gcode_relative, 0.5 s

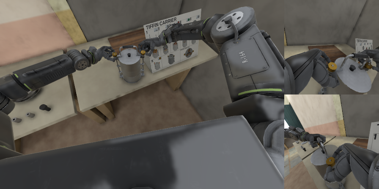R 584 -97 193, -54 64 -55, 76 65 0, 18, tips 13 19 90, 14 61 92, 6 36 62, -8 34 55, -18 33 49. L 598 53 191, 0 -83 -55, -100 0 0, 18, tips 13 -18 91, 14 -61 91, 5 -36 62, -8 -34 55, -18 -33 50. Base. Camera 118 -11 616, 45 -8 -89, -17 -98 0

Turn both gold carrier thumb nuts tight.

T1 G91 G1 X-0.1 Y-0.3 Z-0.1 A0.0 B0.0 C0.0 S17.9
T1 M100 (little) 0.9 0.0 0.9
T2 G91 G1 X0.6 Y0.3 Z0.9 A0.0 B0.1 C0.4 S18.1
